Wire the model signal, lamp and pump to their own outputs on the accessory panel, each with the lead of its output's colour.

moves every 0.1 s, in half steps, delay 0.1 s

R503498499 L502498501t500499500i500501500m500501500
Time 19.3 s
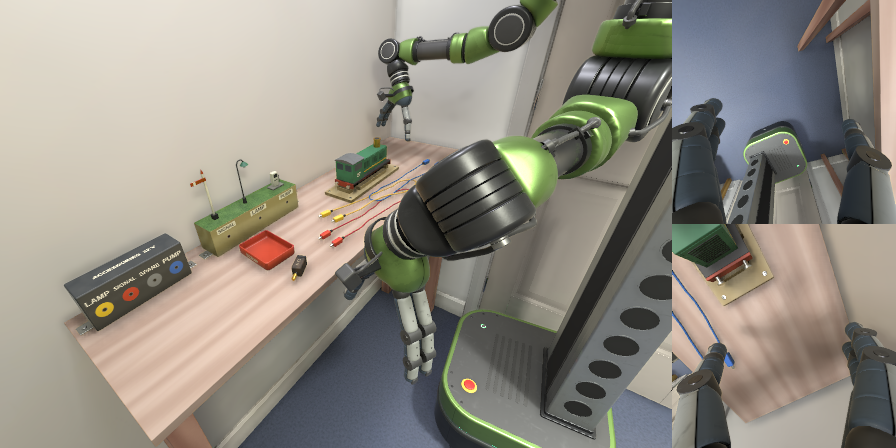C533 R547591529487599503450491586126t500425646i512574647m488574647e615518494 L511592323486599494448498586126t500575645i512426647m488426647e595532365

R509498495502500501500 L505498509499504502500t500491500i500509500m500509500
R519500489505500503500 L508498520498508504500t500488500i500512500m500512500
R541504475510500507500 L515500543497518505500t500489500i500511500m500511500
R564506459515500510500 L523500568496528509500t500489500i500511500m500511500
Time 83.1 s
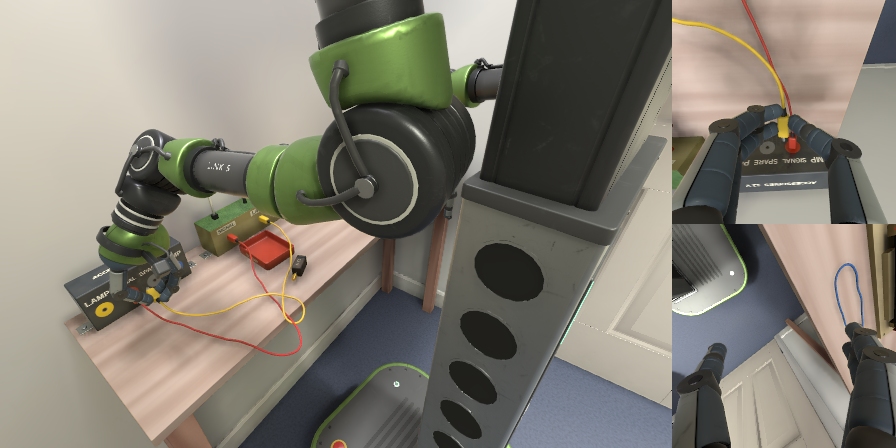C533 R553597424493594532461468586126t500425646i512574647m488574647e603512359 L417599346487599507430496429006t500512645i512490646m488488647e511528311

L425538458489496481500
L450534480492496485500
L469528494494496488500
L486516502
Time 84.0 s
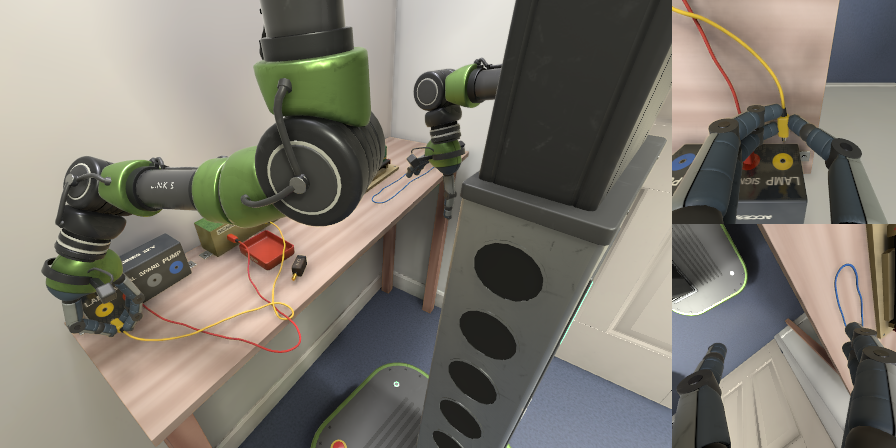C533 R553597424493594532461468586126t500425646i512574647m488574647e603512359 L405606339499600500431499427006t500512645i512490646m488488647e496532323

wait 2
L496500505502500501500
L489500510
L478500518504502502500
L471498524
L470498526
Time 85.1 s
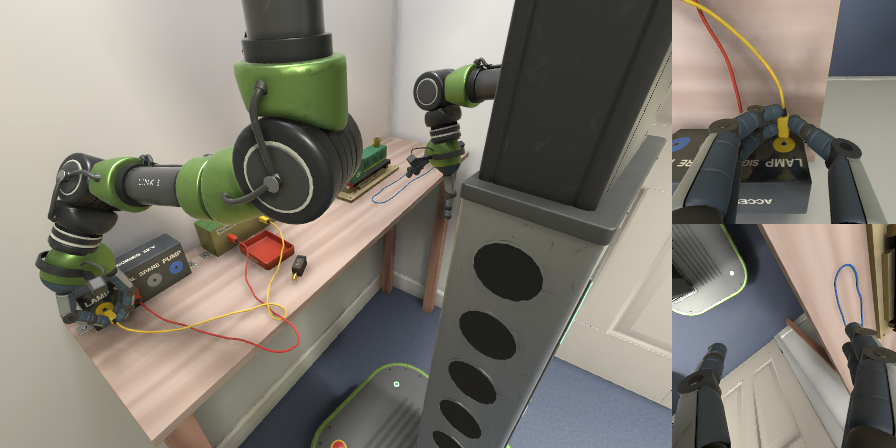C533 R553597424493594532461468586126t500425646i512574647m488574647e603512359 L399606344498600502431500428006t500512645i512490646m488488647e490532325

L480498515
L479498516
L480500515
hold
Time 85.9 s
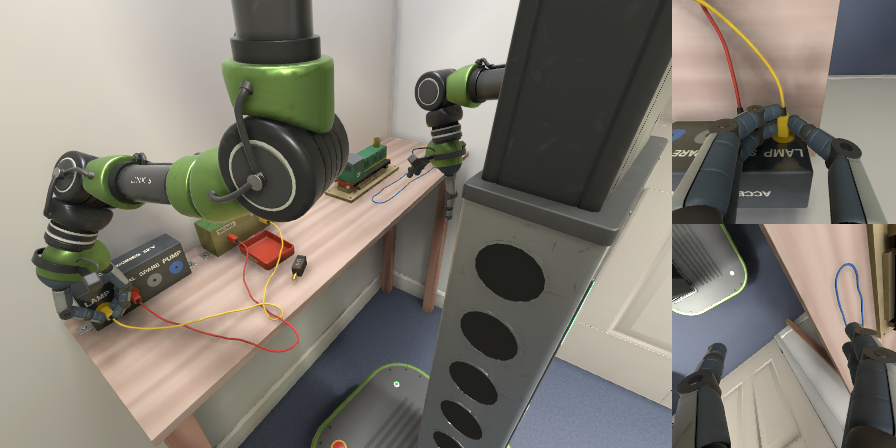C533 R553597424493594532461468586126t500425646i512574647m488574647e603512359 L396606346499600502430500428006t500512645i512489646m488488647e486532327

L496500505t500491496i500506497m500509496
L500500500t500504499i500495499m500497498
L503500499t500517501i500482501m500484500
Lt500521501i500483501m500485500
L504492495501500503500t500519501i500481501m500482500
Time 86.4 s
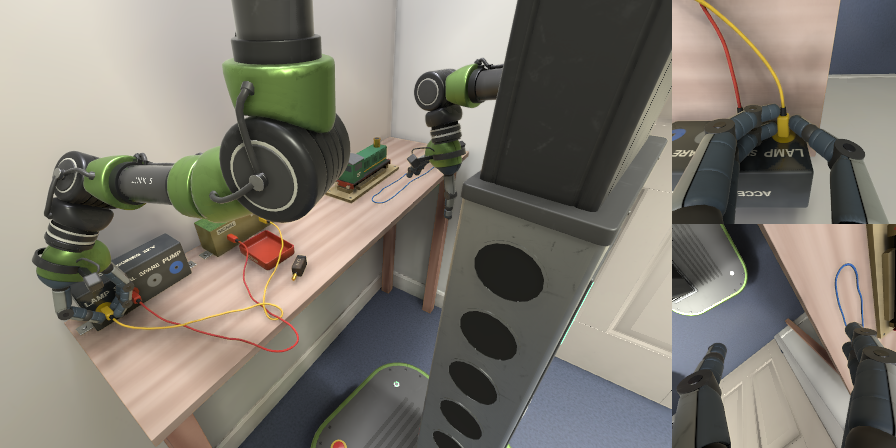C533 R553597424493594532461468586126t500425646i512574647m488574647e603513359 L396606346498600502430500428010t500514644i512487645m488486646e487532326

L509482495501500507500t500510500i500490500
L524470500505504513500m500491500
L540462508507508519500t500501500m500494500
L565460527509516522500m500496500
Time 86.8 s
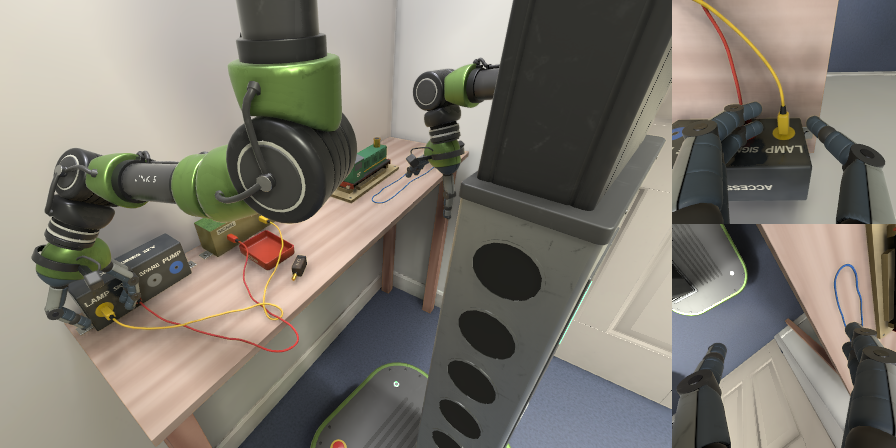C533 R553597425493594532461468586126t500425646i512574647m488574647e603512359 L396605346496600503430499428048t500534645i512468647m488469646e490532325

L587464546511522523500m500499500
L606472562511528523500m500501500
L616476573511530523500
L618480578511532523500
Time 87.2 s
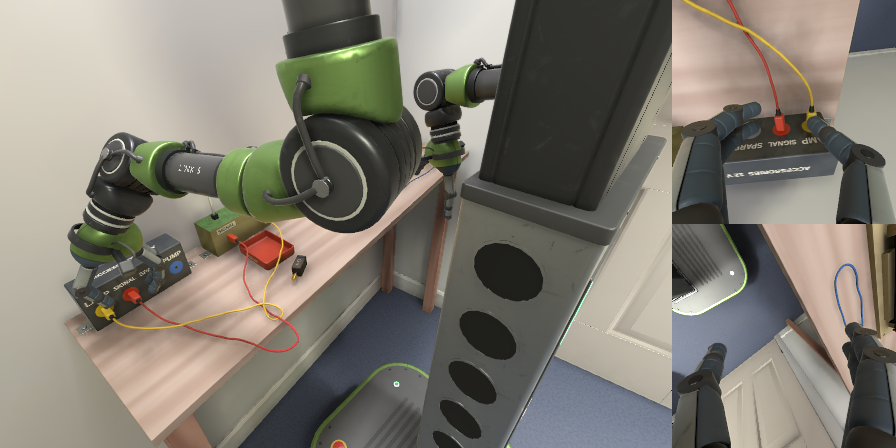C533 R553597424493594532461468586126t500425646i512574647m488574647e603512359 L409598352483598509423493436051t500534645i512467647m488465646e505530316

L615482584511532519500m500501500
L609484592512532512500
L600484601511530505500
L594486609509528500500
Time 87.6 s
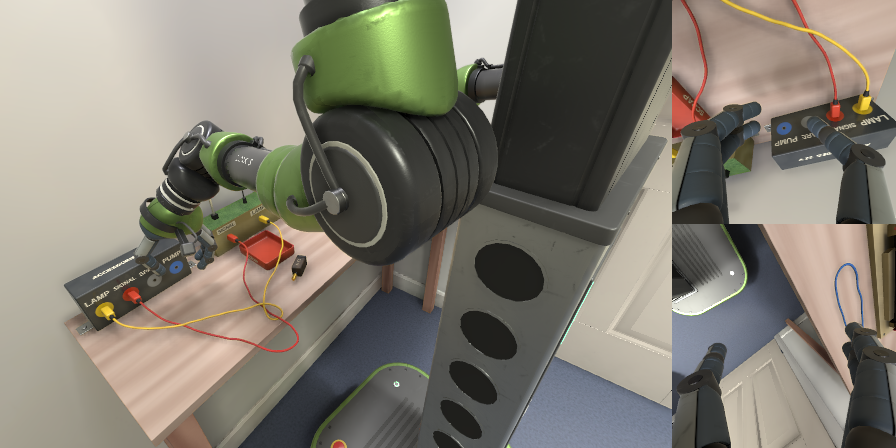C533 R553597424493594532461468586126t500425646i512574647m488574647e603512359 L427595366475595518415487450051t500534645i512467647m488466646e508525299

L591486612507528495500
L586486612507526495500
L579486604508526493500
L566488585505520494500
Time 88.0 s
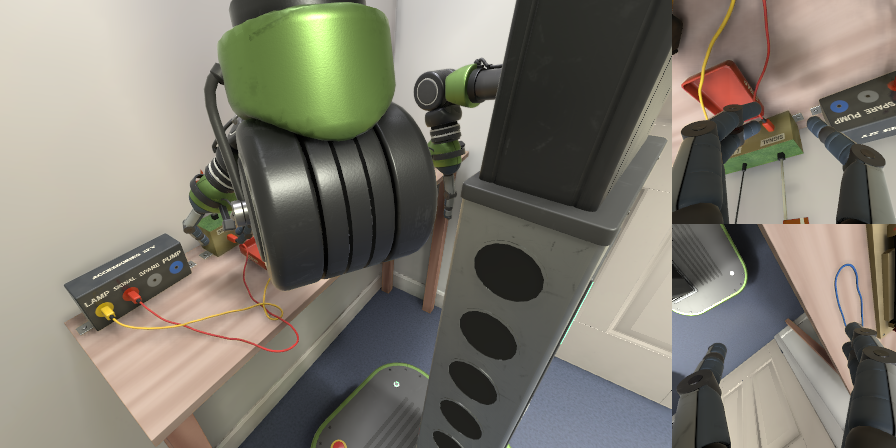C533 R553597424493594532461468586126t500425646i512574647m488574647e603512359 L442593383478594526408489463051t500534645i512467647m488467646e497526295

L548492563504516495500
L529496536
L514498518
hold
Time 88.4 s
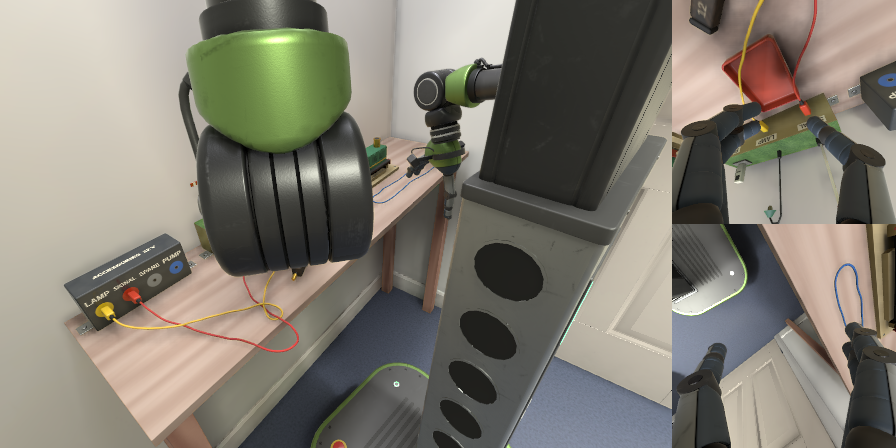C533 R553597424493594532461468586126t500425646i512574647m488574647e603512359 L450591394483594530404492472051t500534645i512467647m488467646e491528299

hold
hold
B500499499
B500493495
B500483487
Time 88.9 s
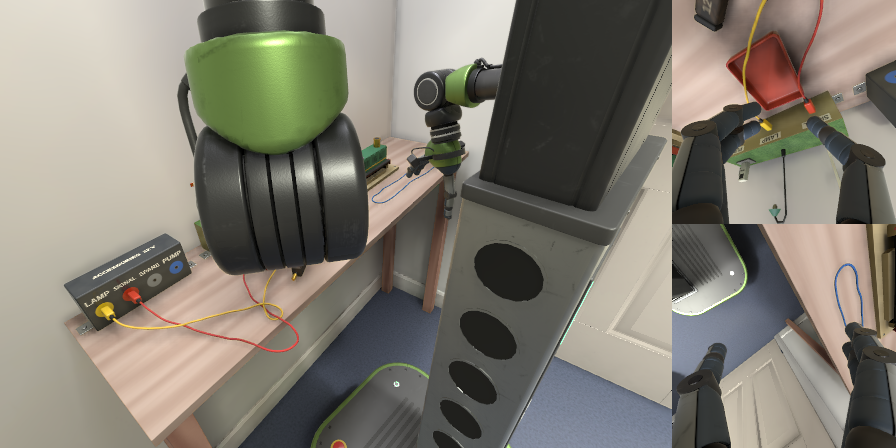C533 R553597424493594532461468586126t500425646i512574647m488574647e603512359 L451591395484594531404492472051t500534645i512467647m488467646e490528299

B499471477
B499461469
B499452462
B498445456
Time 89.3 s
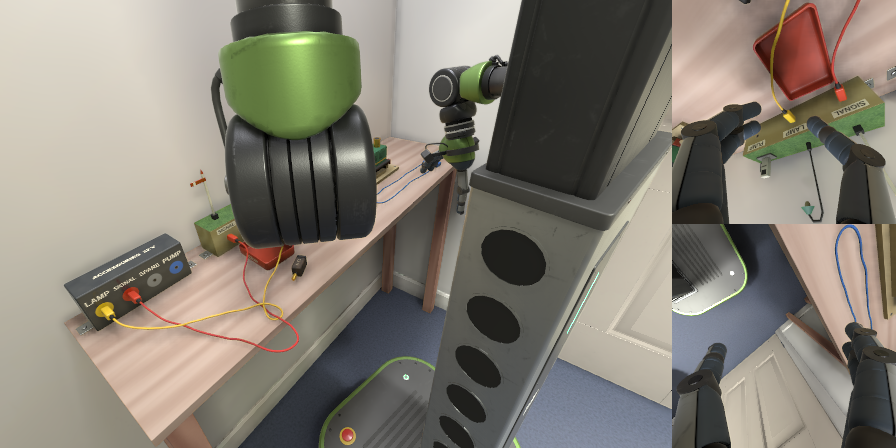C533 R565596430495594533467468589126t500425646i512574647m488574647e611513362 L462591408486594532403493478051t500534645i512467647m488467646e495528310

B497440452
B497439451
B498440452
B498443454
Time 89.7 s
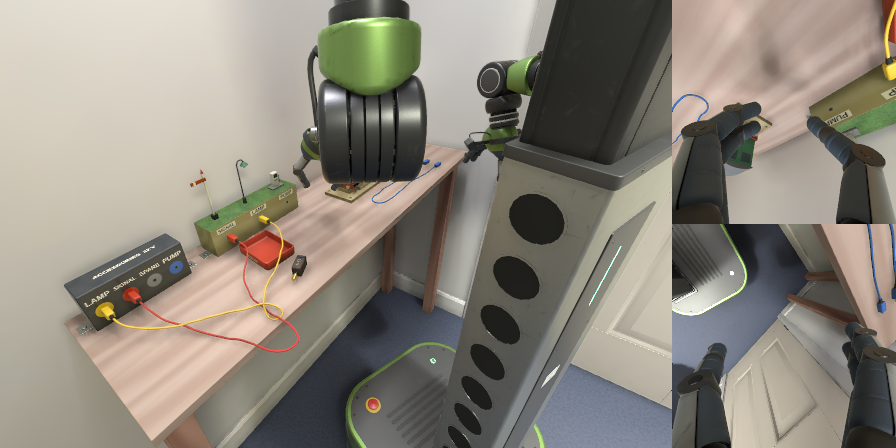C533 R596597443499594533480468592126t500425646i512574647m488574647e632512369 L491591435490594533401492492051t500534645i512467647m488467646e510528333

B498449458
B498457464
B499466472
B500477482
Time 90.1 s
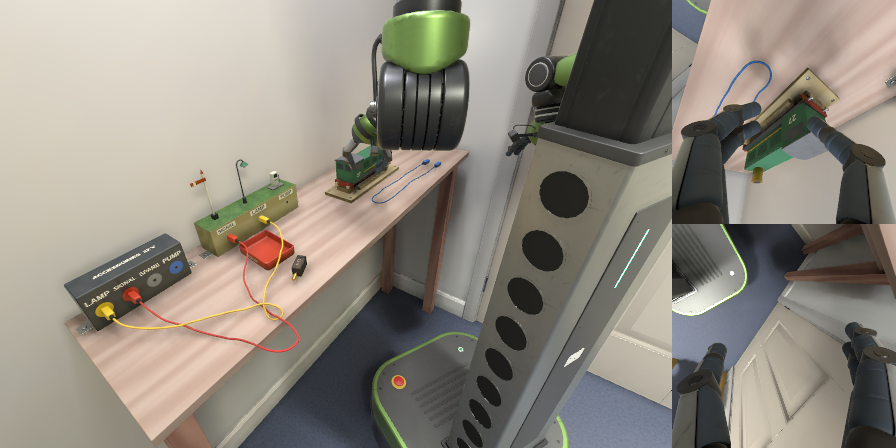C533 R625597450503595532492468594126t500425646i512574647m488574647e651512371 L520591455494594534400492505051t500534645i512467647m488467646e525528351

B500489491
hold
hold
hold
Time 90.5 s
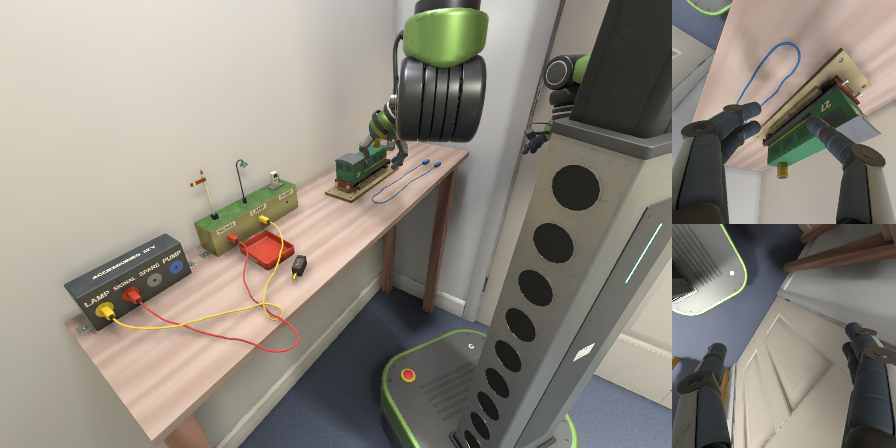C533 R633597451504594532495468595126t500425646i512574647m488574647e657512372 L528591460495594534401492508051t500534645i512467647m488467646e530528356

hold
hold
L515498511500504500500
L527498522500508500500
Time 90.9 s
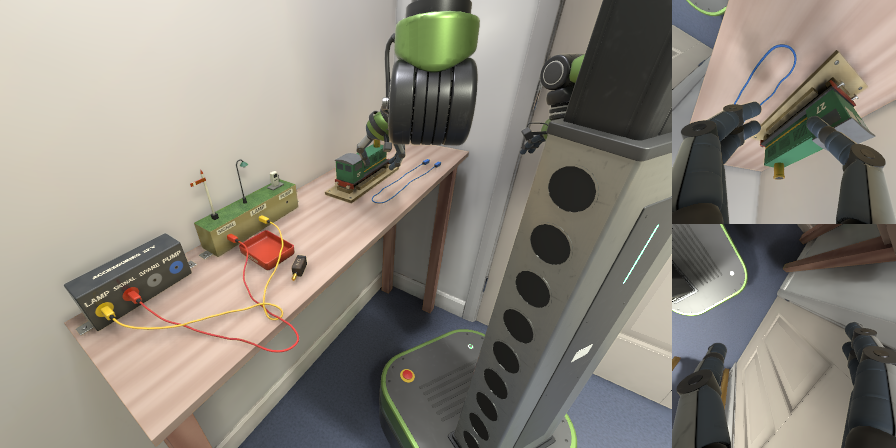C533 R632597451505594533495468594126t500425646i512574647m488574647e656512372 L527591460496594534401492508051t500534645i512467647m488467646e529528356

L547500540498514499500
L565500558498520499500
L584498575499526497500
L595498585499528497500
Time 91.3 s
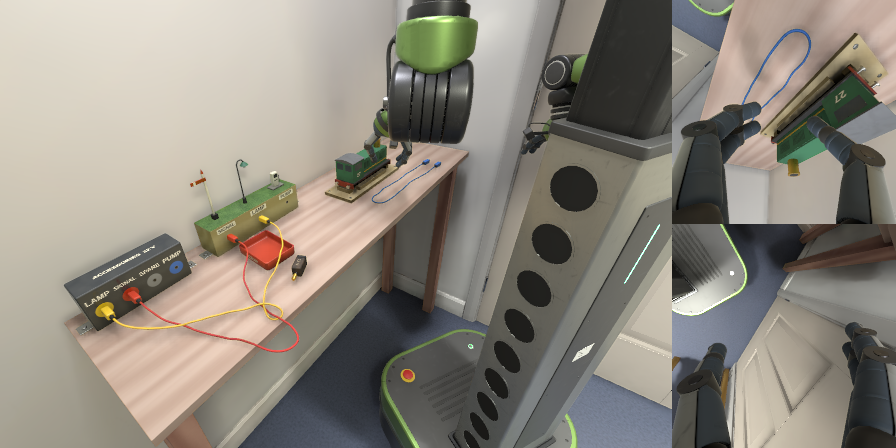C533 R633597451505594533495468594126t500425646i512574647m488574647e656512372 L533591465498594534401492515051t500534645i512467647m488467646e529529361

L602498589498528499500
L604500589496528498500
L604508588496528500500
L603516587492528503500
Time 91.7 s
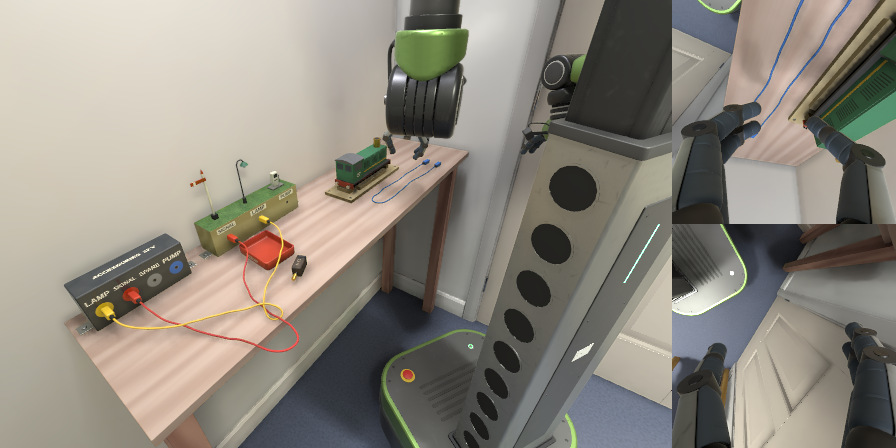C533 R632597451505594533495468594126t500425646i512574647m488574647e656512372 L547591477503594533404493528051t500534645i512467647m488467646e532532375

L600530583489530504500
L598538582486532507500
L594544578484532506500
L587544573484532506500
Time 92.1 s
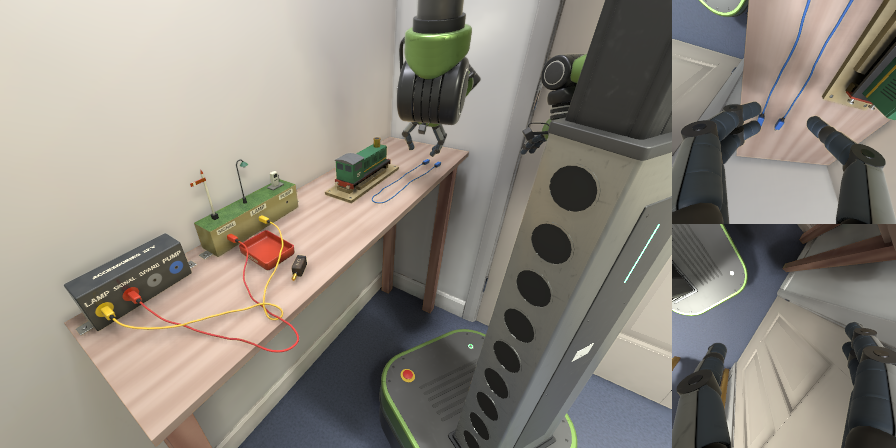C533 R633597451505594533495468594126t500425646i512574647m488574647e656512372 L563594491506596528410493543051t500534645i512467647m488467646e540532393

L570536558487526505500
L551526542490520502500
L529514523
hold
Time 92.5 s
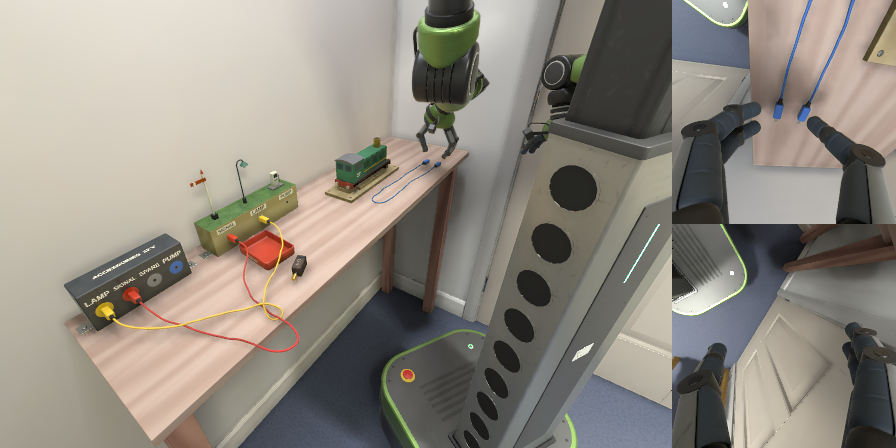C533 R633597451505594532495468595126t500425646i512574647m488574647e656512372 L577601502506598519418494558051t500534645i512467647m488467646e549528408

L504502502500502500500
hold
hold
hold
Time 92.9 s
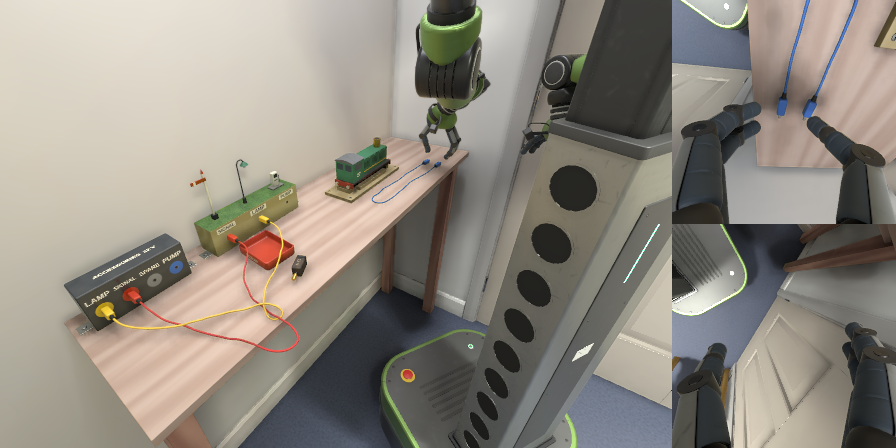C533 R633597451505594532495468595126t500425646i512574647m488574647e656512372 L579603504507598517421495561051t500534645i512467647m488467646e550527411

hold
L499498497
L499500497t500496500i500504500m500504500
L500508500495502502500t500495500i500505500m500505500
L501520503489502504500t500495500i500505500m500505500
L502532505484504506500t500495500i500505500m500505500
